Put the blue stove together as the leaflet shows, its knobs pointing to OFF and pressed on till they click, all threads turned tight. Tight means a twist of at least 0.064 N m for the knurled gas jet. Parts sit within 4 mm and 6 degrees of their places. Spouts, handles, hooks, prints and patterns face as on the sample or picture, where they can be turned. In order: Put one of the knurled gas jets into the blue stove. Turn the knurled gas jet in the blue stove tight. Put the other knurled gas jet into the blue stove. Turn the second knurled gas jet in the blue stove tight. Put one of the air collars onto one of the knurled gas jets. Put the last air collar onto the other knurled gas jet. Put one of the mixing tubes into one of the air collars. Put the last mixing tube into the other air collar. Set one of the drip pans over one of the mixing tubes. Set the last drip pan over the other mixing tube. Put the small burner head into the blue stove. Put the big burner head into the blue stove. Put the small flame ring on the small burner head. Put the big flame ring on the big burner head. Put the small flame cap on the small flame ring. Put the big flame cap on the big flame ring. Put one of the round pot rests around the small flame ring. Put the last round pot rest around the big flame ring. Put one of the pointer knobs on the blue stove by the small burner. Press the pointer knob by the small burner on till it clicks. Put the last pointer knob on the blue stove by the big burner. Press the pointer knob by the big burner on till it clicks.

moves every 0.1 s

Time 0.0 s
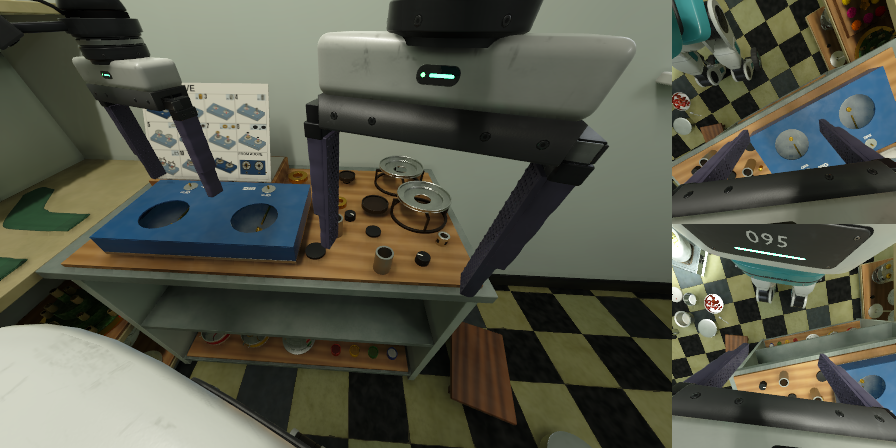C542 R514546285500600500409500542128e580492254 L435553334500600500410500543128e385494278 E524542

hold
R503501498
R508503494
R518507487
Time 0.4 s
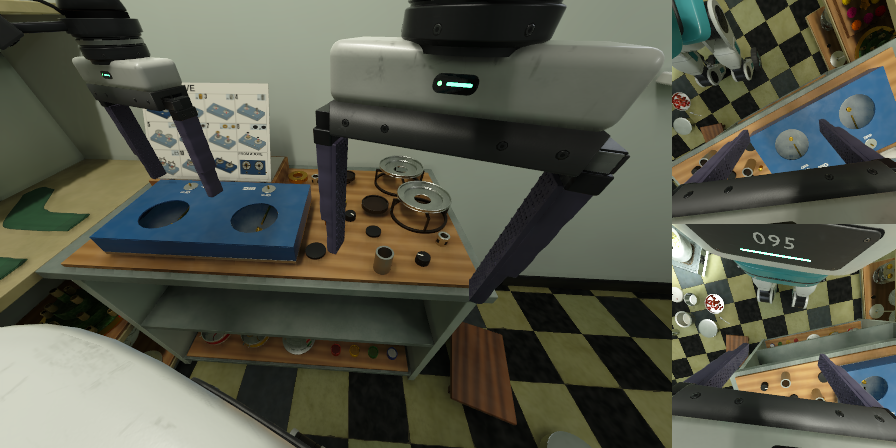C542 R516547283500600500409500542128e582492253 L435553334500600500410500543128e385494278 E524542

R529511480
R537514475
R541515472e541510473
R542516470
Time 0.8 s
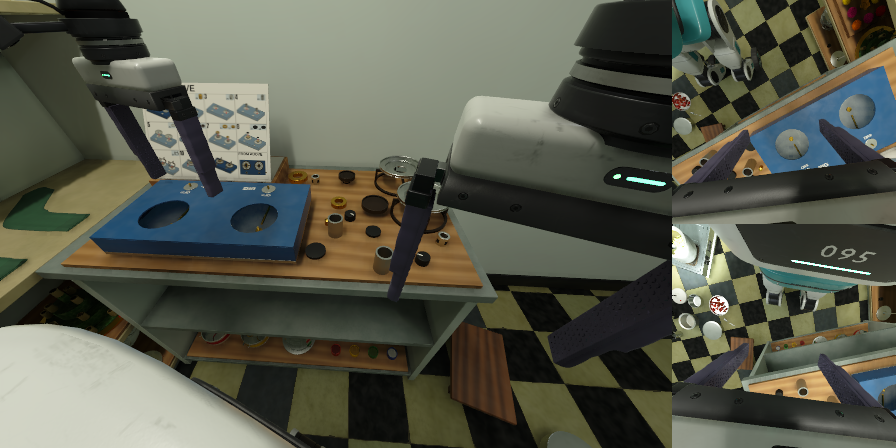C542 R530553273500600500409499542128e599497243 L435553334500600500410500543128e385494278 E524542

R542516469
R542516470
R543516470e534520459
R543516470e531522454
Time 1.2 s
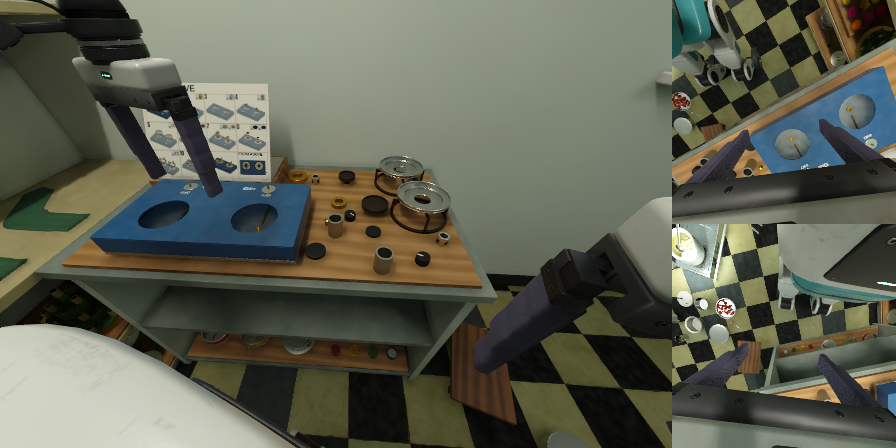C542 R552561258499600501409499542128e616506226 L435553334500600500410500543128e385495278 E524542

R542515470e528526451
R542515470e523529448
R543516470e518531443
R543516470e511532440
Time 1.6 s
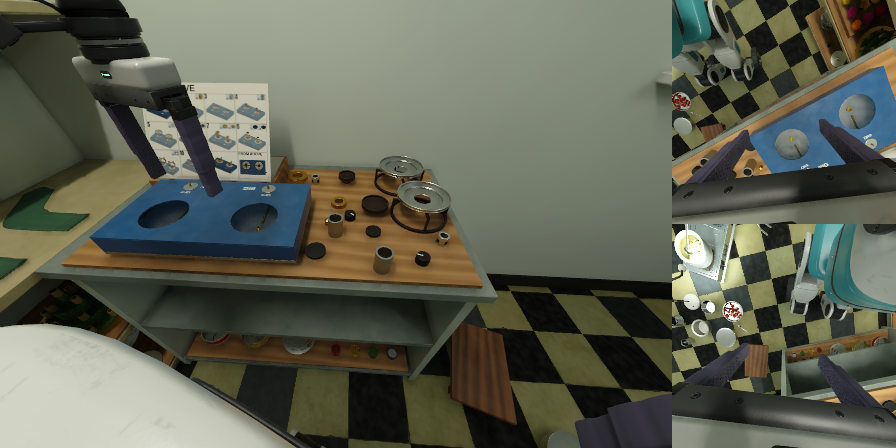C542 R570568244499600501409499542128e626519202 L435553334500600500410500543128e385494278 E524542

R543516470
R543516471
R544515471
R542515471
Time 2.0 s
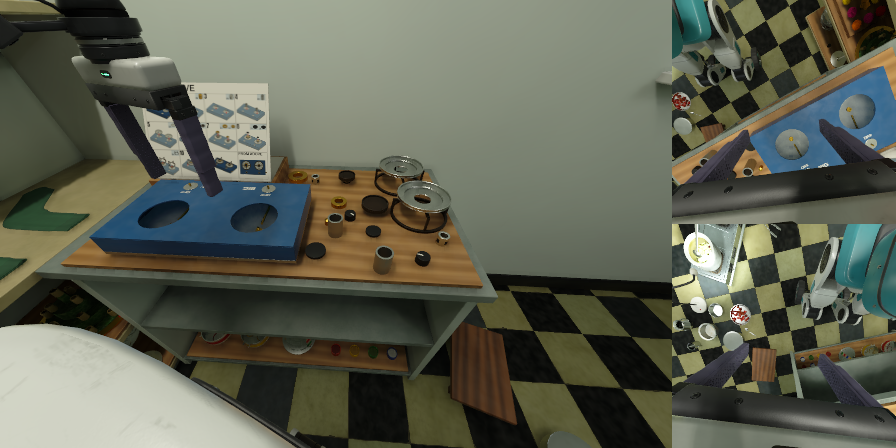C542 R589575231499600500409499542128e625534173 L435553334500600500410500543128e385494278 E524542

R538514473
R531511479
R521507487
R511503493
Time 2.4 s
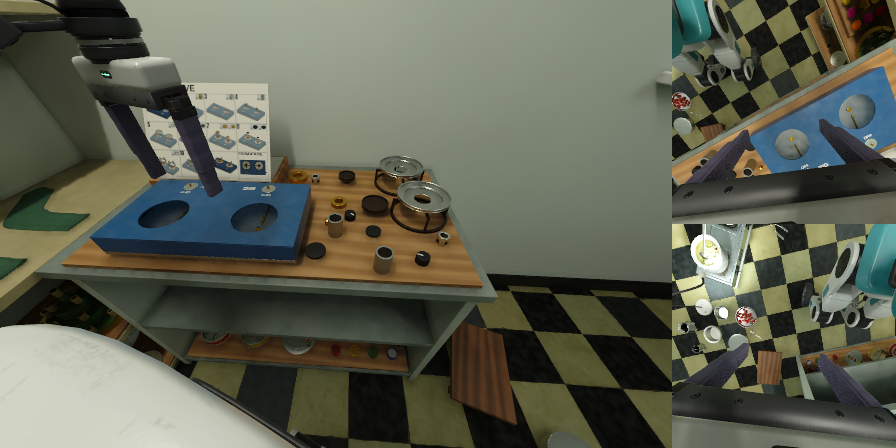C542 R600580223499600500409499542128e616542156 L435553334500600500409500543128e385494278 E524542

R505501498
hold
hold
hold
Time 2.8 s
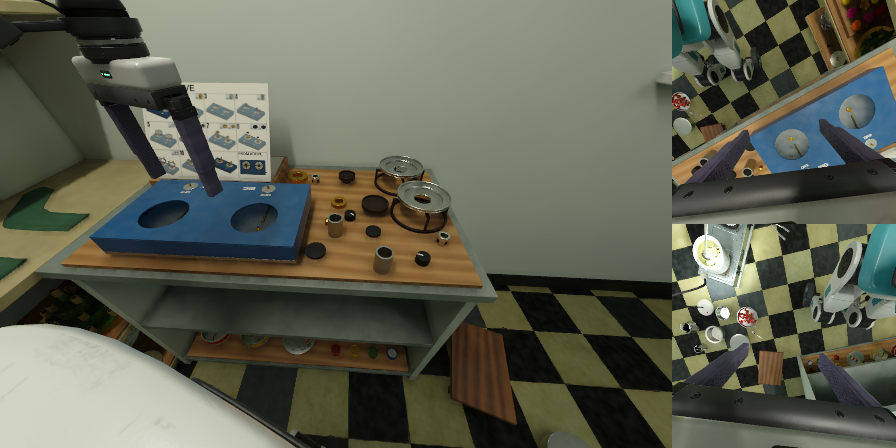C542 R601580223500600500409500542128e616542156 L435553334500600500409500543128e385494278 E524542

R500497500e501500501 L500497500e500497500
R500490500e501493501 L500490500e500490500
R500483500e500484500 L500483500e500483500
R500480500e500480500 L500480500e500480500
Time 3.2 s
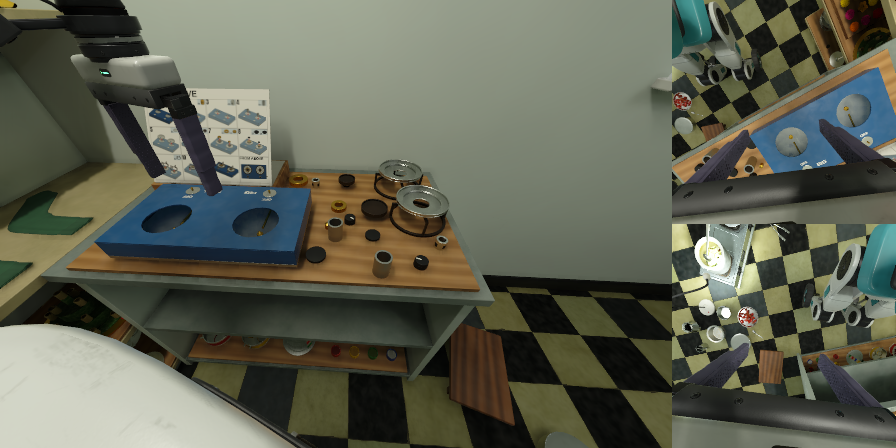C542 R601579223500600500409500542128e616544156 L435552334500600500409500543128e385495278 E524542

R500481500e500480499 L500482500e500481500
R500487500e499486499 L500487500e499486500
hold
hold
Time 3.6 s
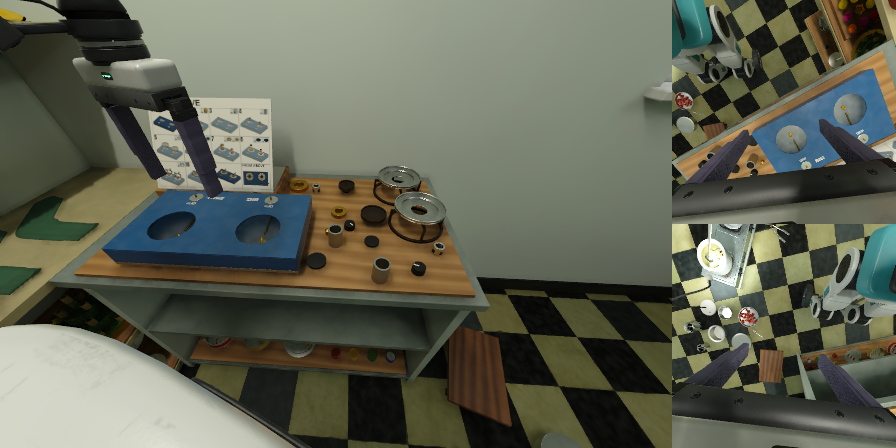C542 R601580223500600500409500542128e616543156 L435553334500600500410500543128e385494278 E524542

hold
R500499500
hold
B500500499
B500500493
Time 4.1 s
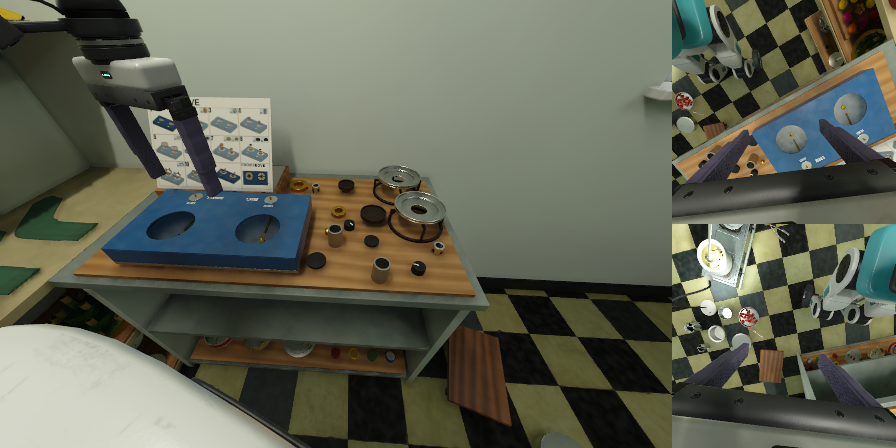C542 R601580223500600500409500542128e616543156 L435553334500600500410500543128e385494278 E524542

B501500482
B501500470
L501500501 B501500460
R500500499 L501500500 B502500451
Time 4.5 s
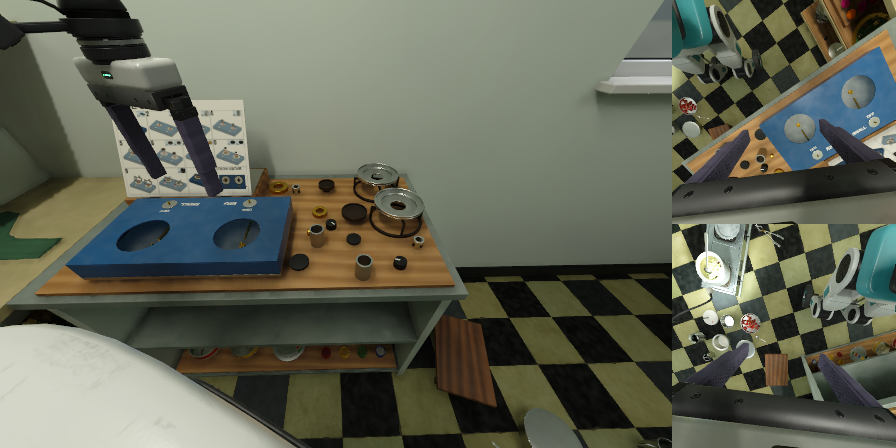C542 R601580223500600500409500542128e617543158 L435553334500600500409500543128e384494276 E524542

L501500500 B502500442
B502500435
R500500499 B503500430
B503500427
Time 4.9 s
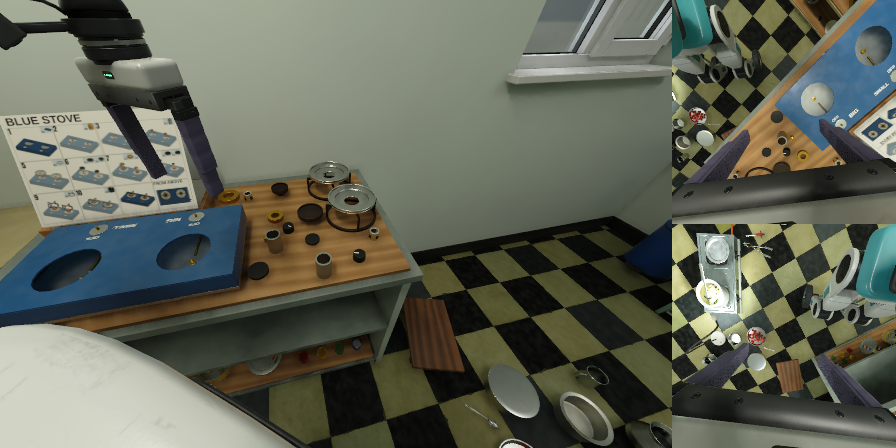C542 R601580222500600500409500542128e618544159 L435553334500600500410500543128e383494275 E524542

B503500425
L501500500 B502499424
B502499425
B503500428
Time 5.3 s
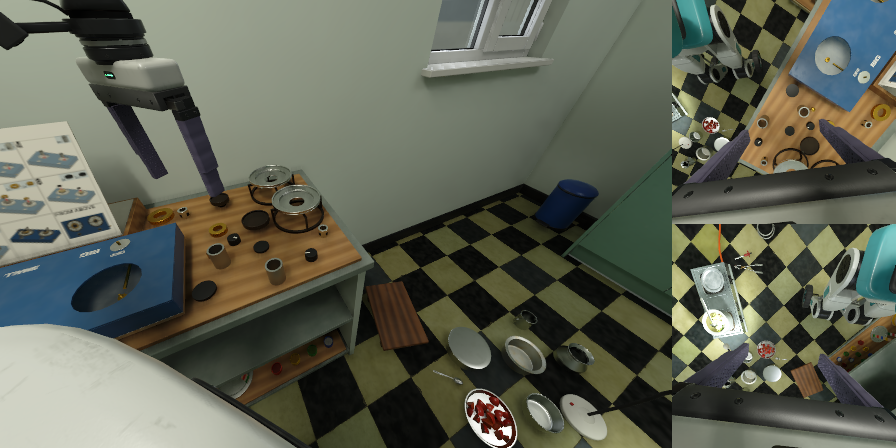C542 R601580222500600500409500542128e617544159 L435553334500600500409500543128e384494275 E524542

R500500500 B503500433
B502500439
B501500447
L499499499 B501500456
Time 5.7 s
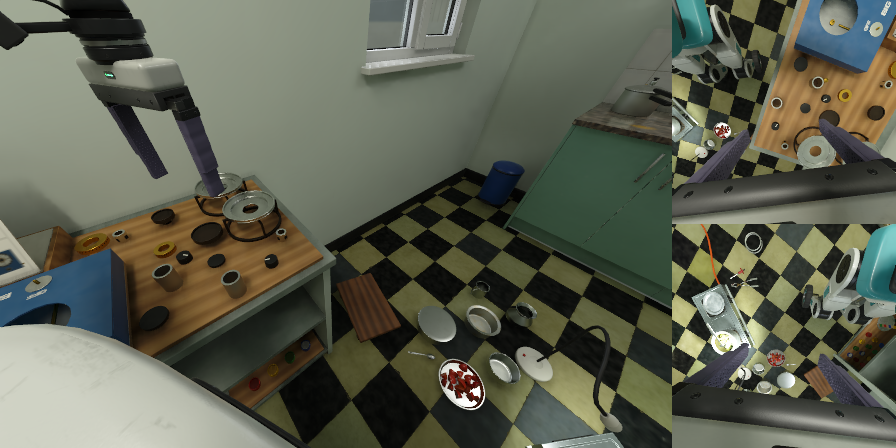C542 R601580222500600500409500542128e617544158 L435553334500600500409500543128e384494277 E524542

B501500465
R500500501 B501500475
R500500501 B501500487
R500500501 L499500499 B502500499
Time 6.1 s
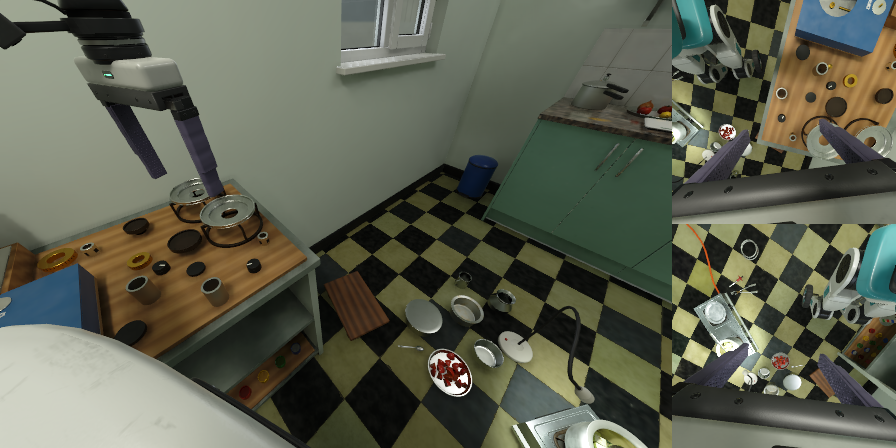C542 R601580222500600500409500542128e616543156 L435553334500600500410500543128e385494278 E524542

B506500510
B512500521
B518501532
R500500502 L499501501 B525501543
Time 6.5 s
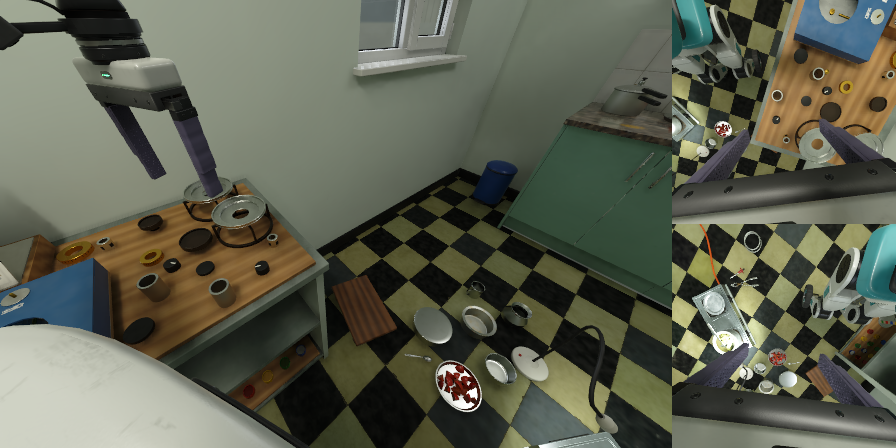C542 R601580223500600500409500542128e614543153 L435553334500600500409500543128e385494279 E524542

B530501552
B535502560
B538502566
R500500501 B541503571
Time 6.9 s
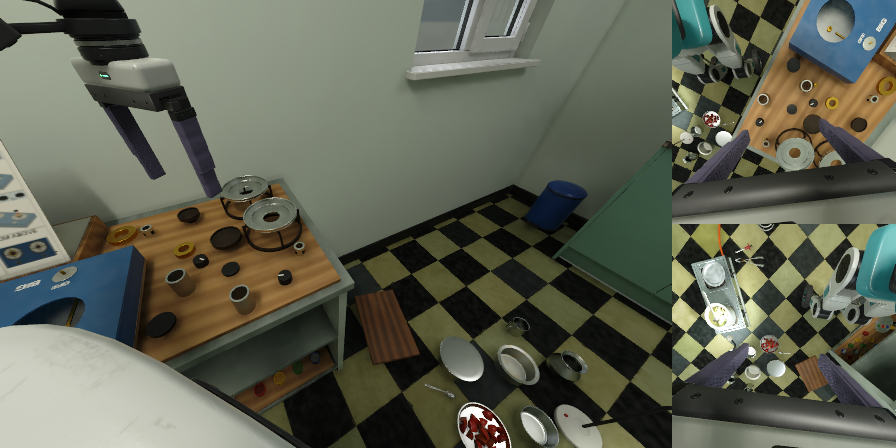C542 R601580223500600500409500542128e614543151 L434553334500600500410500543128e385495279 E524542

L499500500 B543503574
B543503575
B543503575
B542503572
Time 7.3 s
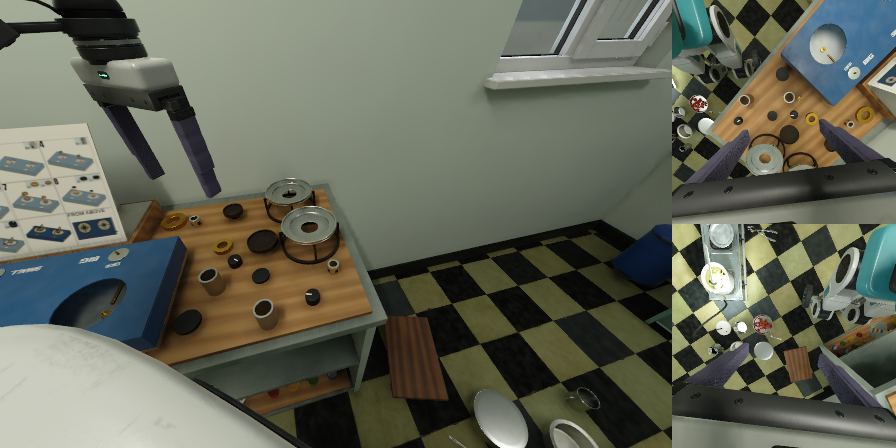C542 R601580223500600500409500542128e614543151 L434553334500600500409500543128e385495279 E524542

B539503568
B535502562
B531502555
B527501547
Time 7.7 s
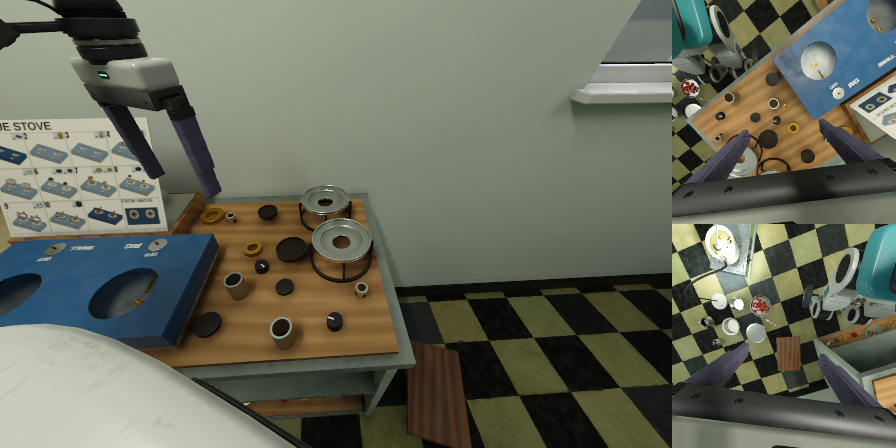C542 R601580223500600500409500542128e615543153 L434553334500600500409500543128e385495278 E524542

L501500500 B521501537
R500500499 B515500526
B508500515
R500500498 L501499500
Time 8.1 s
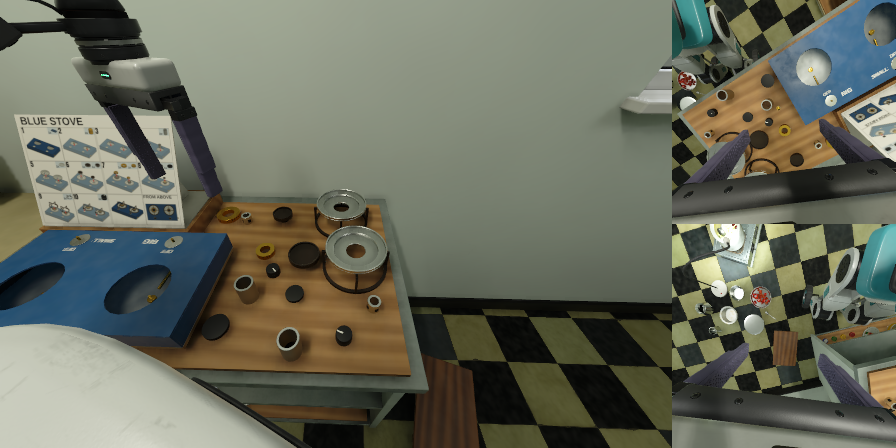C542 R601580223500600499409500542128e616543156 L435553334500600500409500543128e385495278 E524542

hold
hold
hold
hold
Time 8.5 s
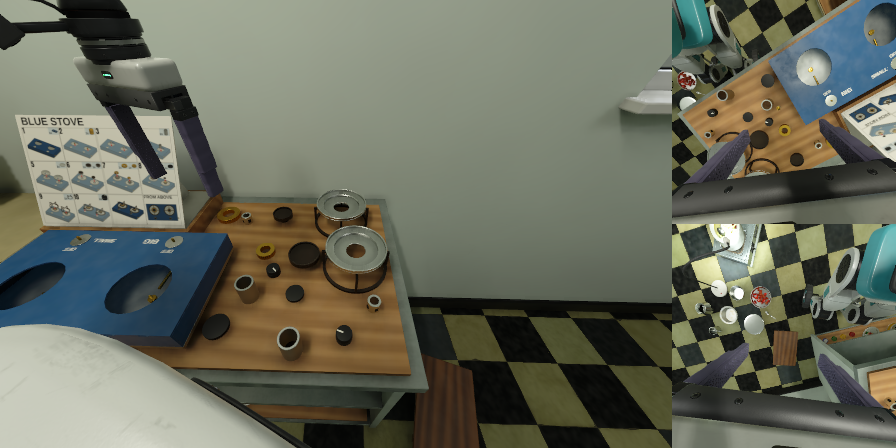C542 R601580223500600500409500542128e616543156 L435553334500600500409500543128e385494278 E524542

E505500
E524499
E549498
E562498
